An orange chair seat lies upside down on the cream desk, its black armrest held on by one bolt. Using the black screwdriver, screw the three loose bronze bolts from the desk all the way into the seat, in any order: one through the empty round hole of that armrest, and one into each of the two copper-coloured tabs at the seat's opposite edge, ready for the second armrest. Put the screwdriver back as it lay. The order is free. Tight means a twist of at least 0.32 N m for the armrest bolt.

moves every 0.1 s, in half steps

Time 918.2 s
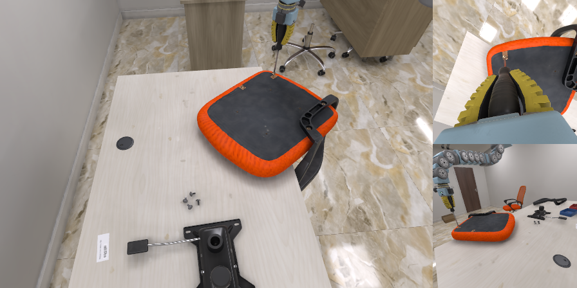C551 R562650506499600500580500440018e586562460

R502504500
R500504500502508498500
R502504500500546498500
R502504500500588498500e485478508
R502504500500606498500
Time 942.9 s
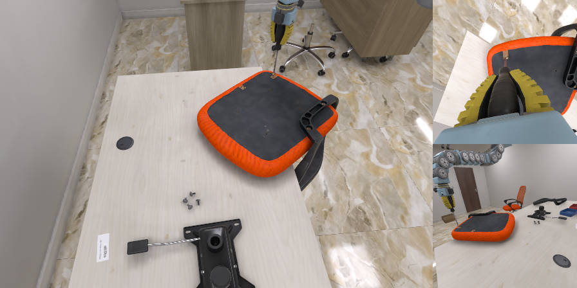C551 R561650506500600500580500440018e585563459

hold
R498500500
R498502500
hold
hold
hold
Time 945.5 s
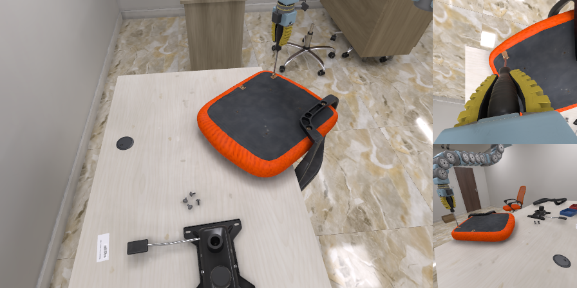C551 R561651507500600500554500416018e584565459

R504502500500608500500e500488504
R504502500502610500500
R504502500500608500500
R504502500500610502500
R502502498500612500500
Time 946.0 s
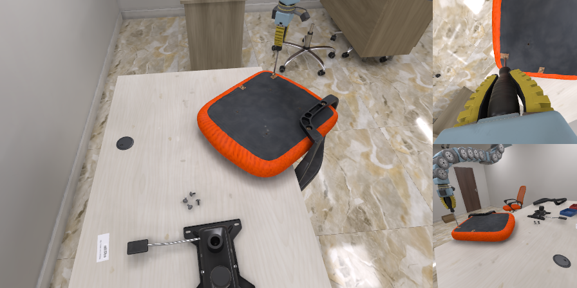C551 R562651506500600500445500417018e583559461

R502502498500590500500
R502502498500560500500
R502502498500544500500
R502502498500538498500
R500502498500536498500
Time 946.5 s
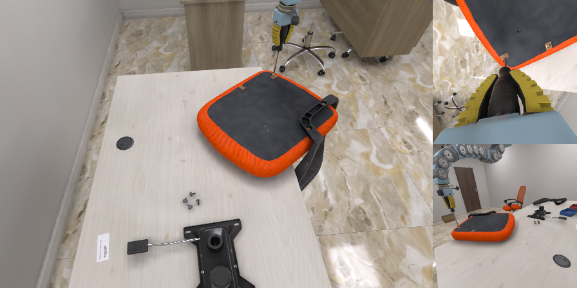C551 R562651506499600500412500453018e581554462

R502502498500538498500
R502502498500560500500
R502502498498590500500
R502502498498586498500
R502502496500560498500
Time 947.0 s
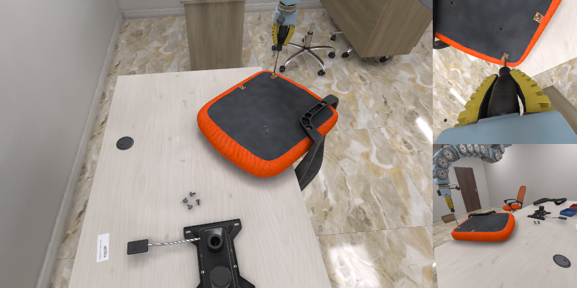C551 R562651506500600500402499520018e578553461

R502502496500542498500
R502502498500538498500
R502502498498538498500
R502502498498538498500
R502502498498562500500
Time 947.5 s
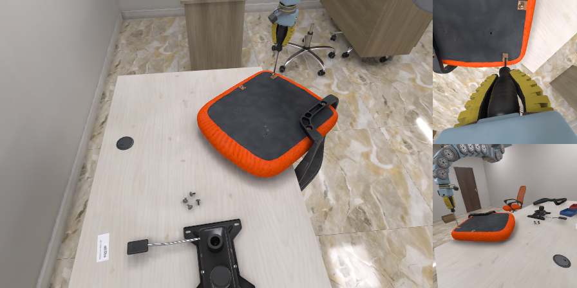C551 R562651505500600501414499551018e576553461

R500502496498592500500
R500502496500586498500
R500502496500558498500
R502502500498542498500
R502502500498538498500
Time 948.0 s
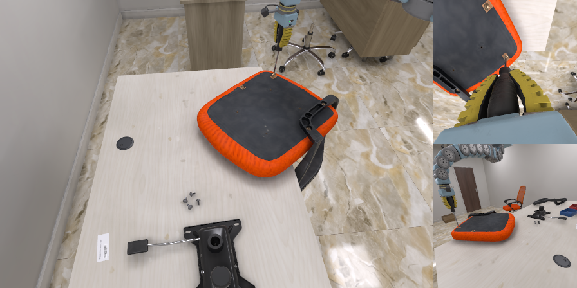C551 R562651505499600501467499594018e574555458

R500502500498538498500
R500502500500538500500
R500502498500558500500
R498502498500588498500
R498502500500584500500
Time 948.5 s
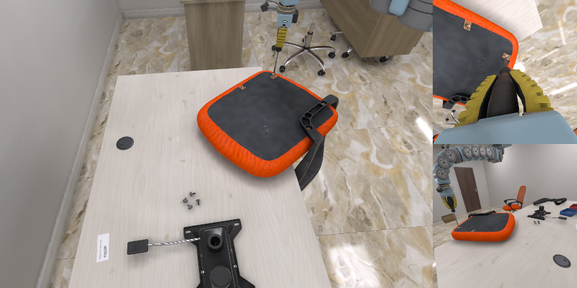C551 R562651505500600500518500598018e572559455

R500502500500558500500
R500502500500542500500
R500502500500536500500
R500502500500534498500
R500502500500534498500
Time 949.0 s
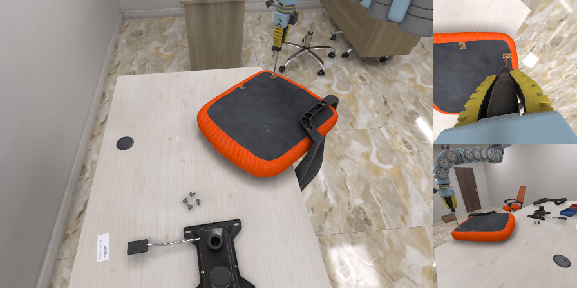C551 R562651505500600500558500581018e572562453

R500502500500532500500
R500502500500518500500
hold
R500502500500500498500
hold
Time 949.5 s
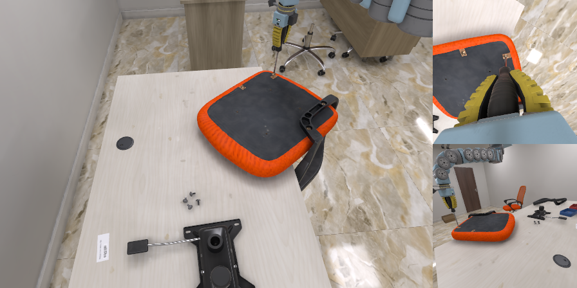C551 R561651505499600500570500572018e572563453

hold
R500498500500486498500
R500494500500474498500
R500492500500482498500
R498490502498486498500
